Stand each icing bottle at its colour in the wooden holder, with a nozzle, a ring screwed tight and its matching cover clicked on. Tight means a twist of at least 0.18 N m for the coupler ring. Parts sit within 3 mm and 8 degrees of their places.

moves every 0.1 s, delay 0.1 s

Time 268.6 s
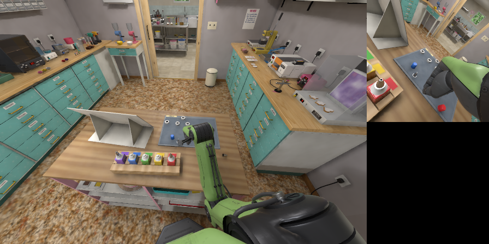C546 R505635344500600500474500596000t515541625i517552626m506543571r490540563e531634270 E483546

R512502504505504500500t500501499i500500499m500500499r500500499
R524504507510507500500t500492500i499509500m500500502r500500503
R531504508514509501500t500485500i499515500m500500505r500500505
R534502507516508501500i498514500m500500502
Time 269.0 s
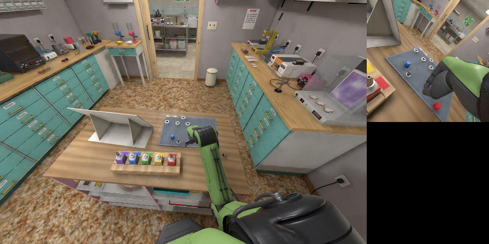C546 R512636346500600509480491598000t515538624i516556625m506543571r490540563e537635267 E483546

R533501505517506501500m500500502
R532499504517504502500i499503500m500500501
R531499501517500503500
R529499498517496503500
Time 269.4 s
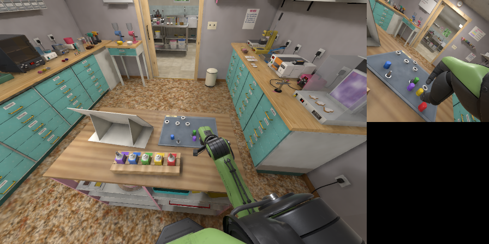C546 R526635349500594533488467594014t515526625i515568625m506543574r490540566e559634256 E483546

R524501496514492505500
R519503496511488506500
R514506496507485507500
R512508496504484507500
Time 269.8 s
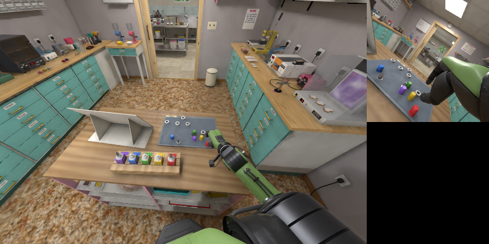C546 R535636348488586550479449583015t515526625i515568625m506543574r490540566e589620247 E483546

R513510496500484508500
R515511496497485509500
R520513497494487510500
R525514498491489510500
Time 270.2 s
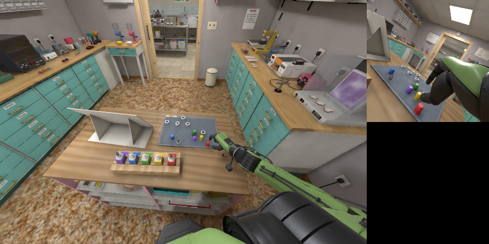C546 R540641346467584543468447578015t515526625i515568625m506543574r490540566e608599250 E483546

R531515498489491510500
R536515497488494510500
R540515496486497511500
R543514495486500511500
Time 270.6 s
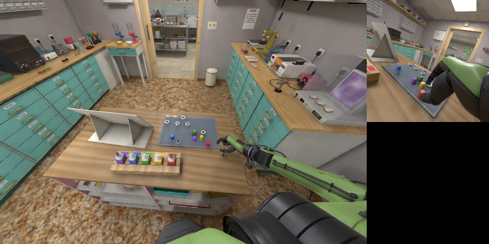C546 R553647344450583525466454582015t515526625i515568625m506543574r490540566e615584256 E483546

R545514494486503510500
R545514492486505510500
R544514490487507510500
R542514488488508509500
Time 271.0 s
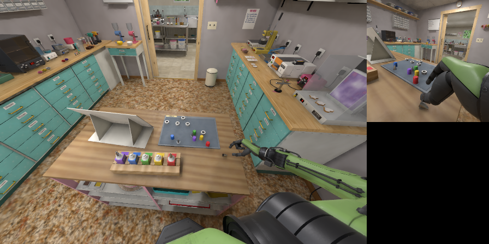C546 R572653340438577512477468592015t515526625i515568625m506543574r490540566e617580258 E483546

R541514486488509509500
R539513485489510509500
R538513483490511509500
R536513481490511509500
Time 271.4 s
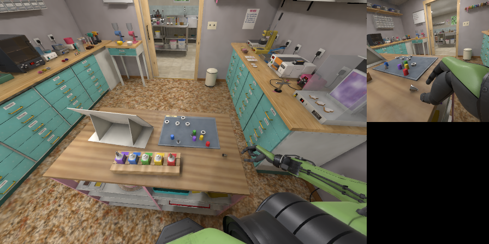C546 R589658334429570509494481598015t515526625i515568625m506543574r490540566e616582255 E483546

R534513480490511509500
R531512479491511508500
R526510481492510507500
R520508484494508506500
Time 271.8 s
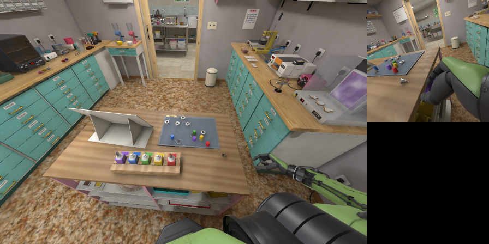C546 R603663325422561512512495599015t515526625i515568625m506543574r490540566e615586251 E483546

R511504490497505503500
R504501496
R500500500500500500500
hold
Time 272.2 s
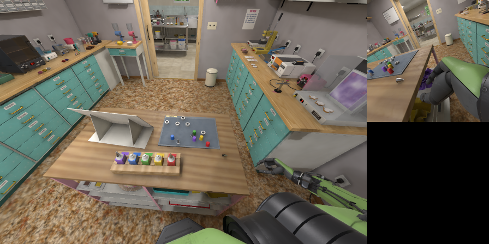C546 R607665321420558515518500598015t515526625i515568625m506543574r490540566e614588248 E483546

hold
B500500509
B500500525
R499499501 B500500543
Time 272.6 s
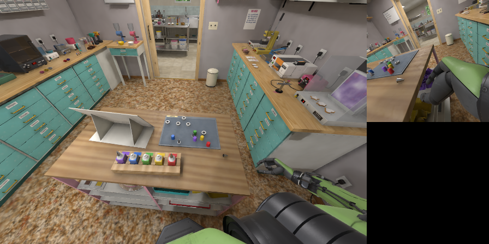C546 R607665322420558515518499598015t515526625i515568625m506543574r490540566e614589248 E483546

R498500502499499500500 B500500557
R498500502 B500500563
B500500563
B500500555
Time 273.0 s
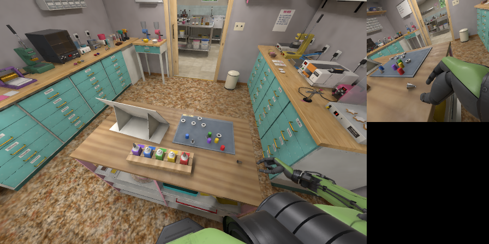C546 R607664322420558514517500599015t515526625i515568625m506543574r490540566e615588246 E483546

B500500542
B500500523
R501500499
R502500498
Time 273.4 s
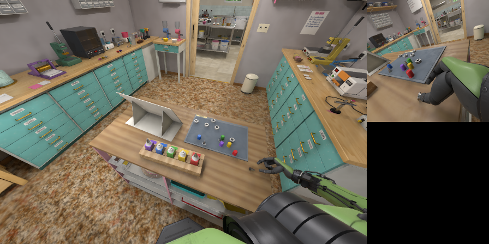C546 R607664322420558514517500599015t515526625i515568625m506543574r490540566e615587248 E483546

hold
hold
hold
hold
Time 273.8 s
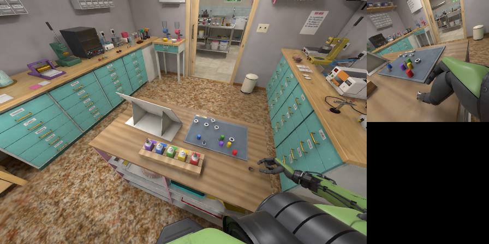C546 R607665321420558514517500599015t515526625i515568625m506543574r490540566e614588249 E483546

R499501500500501501500
R497503500
R496504500500501500500
R495504500
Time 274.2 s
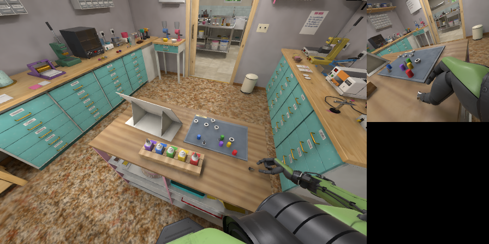C546 R606665321420558515518500598015t515526625i515568625m506543574r490540566e614588248 E483546

R495503500500500499500
R495503500500500498500
R496504501500500498500
R495504501500500498500
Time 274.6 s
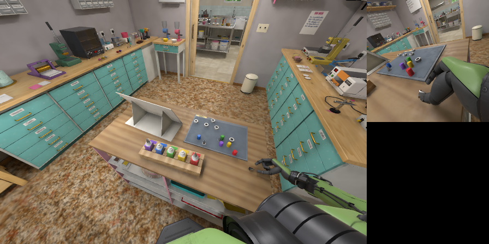C546 R604667322421559515518500598015t515526625i515568625m506543574r490540566e614589248 E483546

R495504501499500498500
R495503500499500497500
R496503501500500497500
R496504501500500497500
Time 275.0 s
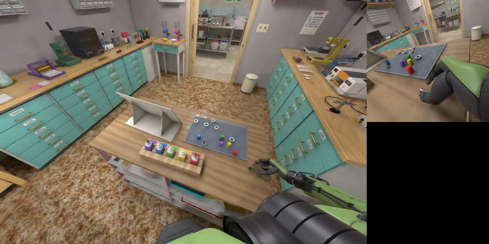C546 R602669322423562514518500598015t515526625i515568625m506543574r490540566e614588247 E483546

R495504501500500497500
R495503500499500497500
R496503500499500497500
R496504500499500497500
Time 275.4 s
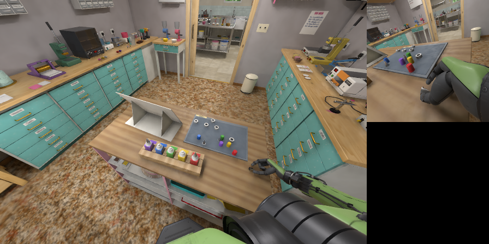C546 R601670322425565514519500598015t515526625i515568625m506543574r490540566e614588247 E483546

R496504501500500497500
R495504501500500497500
R495504501499500496500
R496503501499500496500
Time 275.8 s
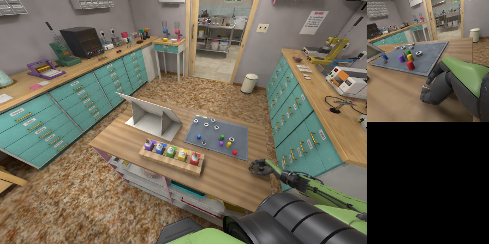C546 R599672322429569514519500598015t515526625i515568625m506543574r490540566e614588246 E483546

R498502501
hold
hold
Rt499505500i500496500
Rt499506500i500495500
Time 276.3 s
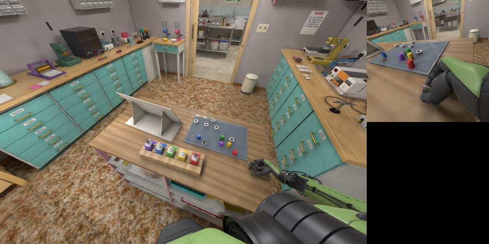C546 R598673323431571513519500598015t516526625i515568625m506543574r490540566e615587246 E483546

Rt499506500i500495500
Rt499506500i500494500
Rt499505500i500494500
Rt499506500i501494500
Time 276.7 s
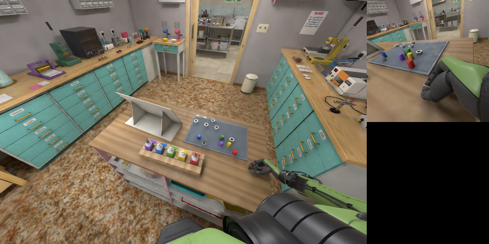C546 R598673323431571513519500598006t516532625i515562626m506543574r490540566e615587246 E483546

Rt500504498i501496498r500500499
Rt500508497i502492497m500500497r500500497
R499500500i501493497
Ri500494499m500500497r500500497
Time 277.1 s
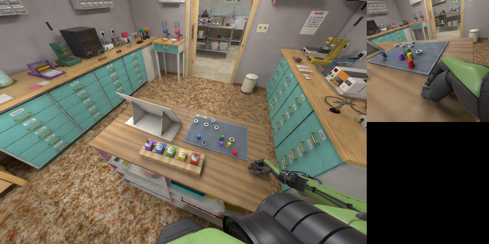C546 R598673323431571513519500598004t516533625i516560625m506544573r490540564e615587246 E483546

Rt499506499i500495499m500500497r500500497
Rm500500497
Rt500506499r500501498
Ri501494498
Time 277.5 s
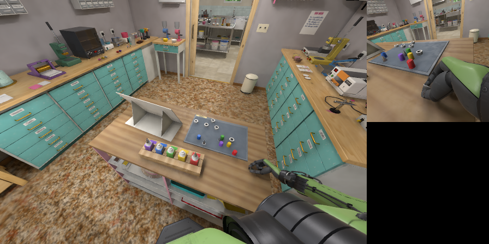C546 R598673323431571513519500598004t516533625i515561626m506544569r490540561e615587246 E483546

hold
hold
R499500500
hold
hold
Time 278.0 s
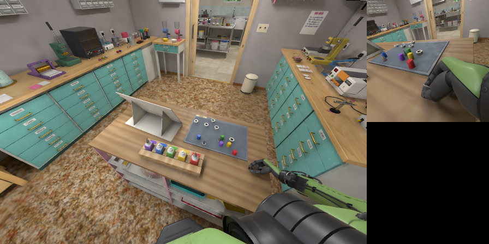C546 R598673323431571513519500598004t516533625i516561626m506544568r490541560e615587246 E483546

hold
R499491501500495500500
R499481502500489500500
R499476502500486500500
R500477502500487500500
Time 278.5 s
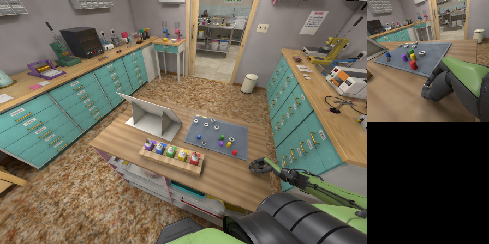C546 R598669323430571508511500599004t515533625i516561626m506544568r490541560e616583249 E483546

R500485501500491500500
hold
hold
hold
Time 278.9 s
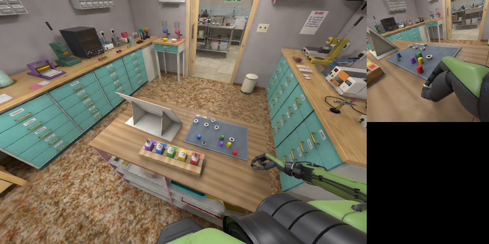C546 R598663323430571499498500600004t515533625i516561626m506544568r490541560e618577254 E483546

R498497507504496496500
R497493515508492491500
R497491519510490488500t502506498
R497492519511490488500
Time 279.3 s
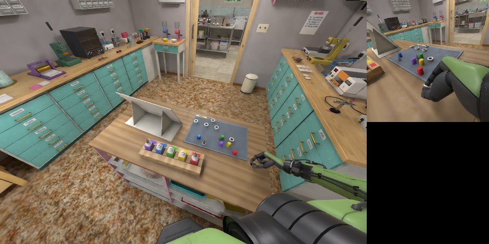C546 R597662326434575499492495600004t515533625i516561626m506544568r490541560e618576256 E483546

R497492518511490489500
R497492517510491489500
R498492517510491488500
R498493518511491488500
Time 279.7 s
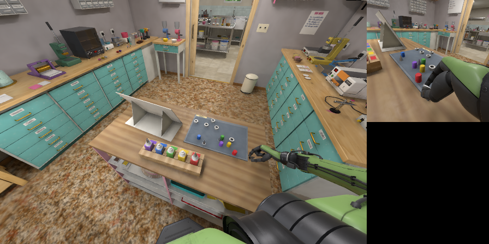C546 R597659334448585503476483596004t517533625i516561626m506544568r490541560e618573260 E483546

R497493518511492488500
R497494517511493488500
R498494517511493488500
R498494517512493488500t499506499
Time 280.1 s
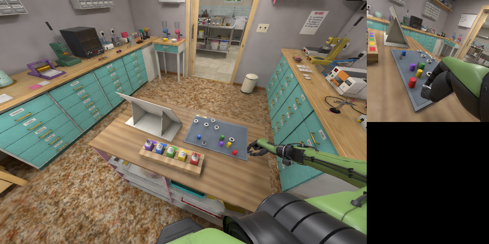C546 R597656342464592511461474588004t517533625i516561626m506544568r490541560e618570264 E483546

R498495517512494487500
R499497517511495487500
R499497517511497487500
R500498516512498487500
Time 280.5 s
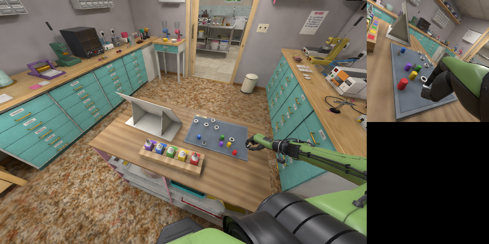C546 R597654349480595524448469579004t516533625i516560626m506544568r490541560e618570265 E483546

R500498515512498486500
R501499515511499485500
R502500515511501486500
R503502515511503486500
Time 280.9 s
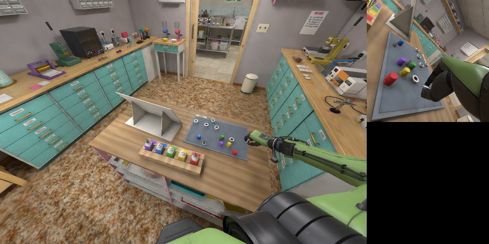C546 R598653357499592539439468573004t516533625i516561626m506544568r490541560e618573264 E483546

R503503514510504485500
R504503513509505485500
R505504513508507485500
R506506512506508485500
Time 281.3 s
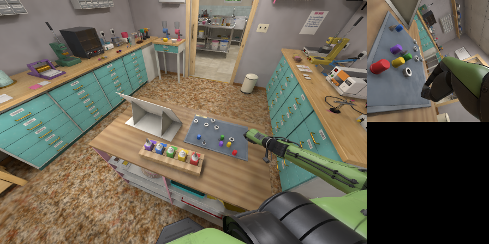C546 R601654363520584551436472572004t516533625i516561626m506544568r490541560e616581261 E483546

R505507511504509485500
R504508511503511485500
R503509511500511486500t501507498
R500510510498511486500
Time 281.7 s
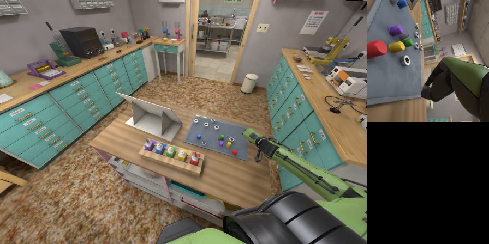C546 R604657368545573551441481579004t516533625i516560626m506544568r490541560e610594260 E483546

R496511509495511487500
R492510508492510489500
R493506505494506493500
hold
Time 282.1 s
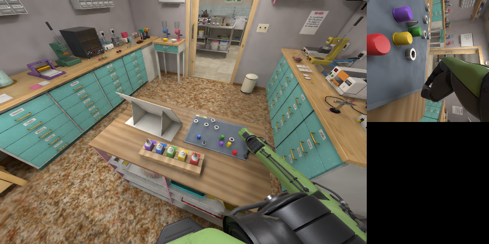C546 R604661371564566538452497588004t516533625i516561626m506544568r490541560e599609263 E483546

hold
hold
hold
hold
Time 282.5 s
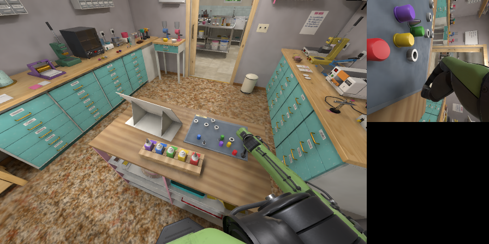C546 R603661372567566535453500589004t516533625i516561626m506544568r490541560e597610264 E483546

R500502500500499500500
R501504499
R500506499500499500500
R500505500500499500500
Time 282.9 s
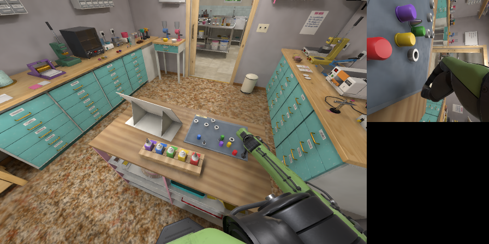C546 R603662371566566536453500588004t516533625i516561626m506544568r490541560e597611264 E483546

R500505500500499500500
R499505500500499500500
R499505500500498500500
R500505500
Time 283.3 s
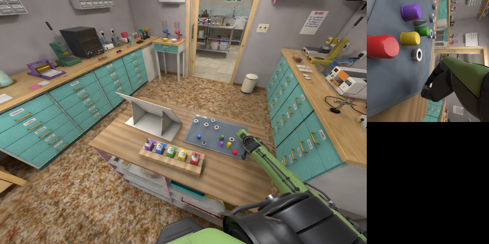C546 R603665371566566537451500587004t516533625i516561626m506544568r490541560e596612264 E483546

R500505499
R500505499500499500500
R500505500
R500505500500499500500
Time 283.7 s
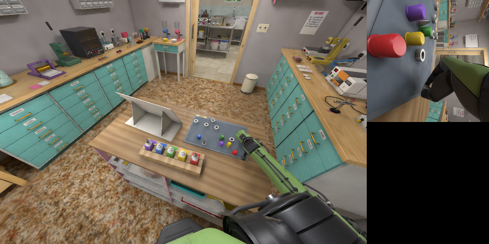C546 R603667371565566538450500586004t516533625i516561626m506544568r490541560e595612263 E483546

R500505500
R500505500500499500500
R499505500
R499504500500499500500
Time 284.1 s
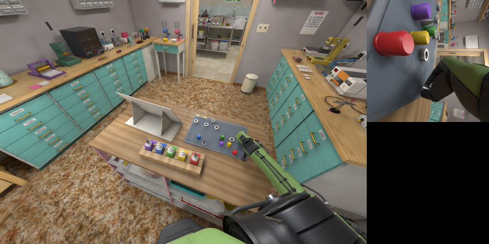C546 R603669371565566539449500586004t516533625i516561626m506544568r490541560e594613263 E483546

R500503500
hold
hold
hold
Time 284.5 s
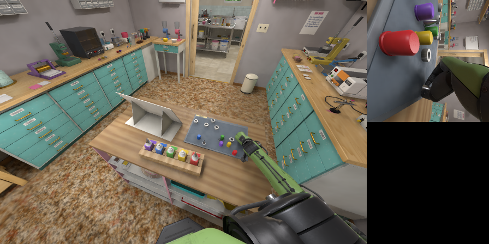C546 R603670371564566539448500585004t516533625i516561626m506544568r490541560e593614264 E483546

Rt500503499i500497499
Rt500501500i500499500
Rt500499500i500502500
Rt500497500i500503500
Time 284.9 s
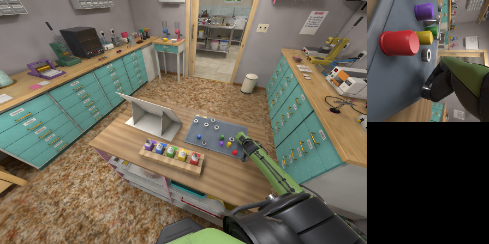C546 R603670371564566539448500585005t516532625i515561626m506544568r490541560e593614264 E483546

Rt500496500i500504500
Rt500492500i500507500m500500502r500500501
Rt499492500i499507500r500499503
Rm500500502r500499504
